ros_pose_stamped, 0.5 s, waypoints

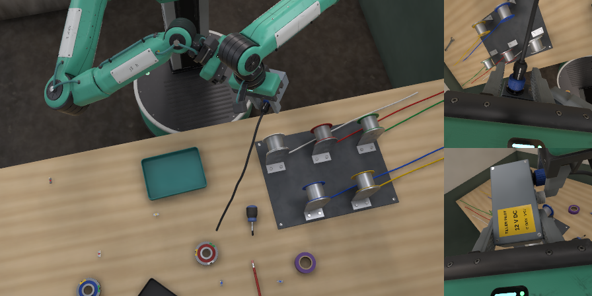R 550 52 420, 58 73 -36, 77 -64 -5, 60. L 637 66 440, 20 32 -92, -59 -71 -38, 41. Base. Camera 1112 -187 1519, -34 10 -93, 25 97 2
right_pose: {position: {x: 0.5501, y: 0.0518, z: 0.4197}, orientation: {x: -0.752, y: -0.339, z: -0.502, w: 0.259}}
right_gripper: {position: 0.0598}
left_pose: {position: {x: 0.6369, y: 0.0660, z: 0.4397}, orientation: {x: -0.925, y: 0.327, z: -0.043, w: 0.190}}
left_gripper: {position: 0.0411}
base: {forward: 0.0000, left: 0.0000, turn_left: 0.000}

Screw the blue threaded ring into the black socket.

right_pose: {position: {x: 0.5497, y: 0.0516, z: 0.4203}, orientation: {x: -0.751, y: -0.340, z: -0.503, w: 0.260}}
right_gripper: {position: 0.0497}
left_pose: {position: {x: 0.6362, y: 0.0652, z: 0.4394}, orientation: {x: -0.927, y: 0.331, z: -0.034, w: 0.170}}
left_gripper: {position: 0.0151}
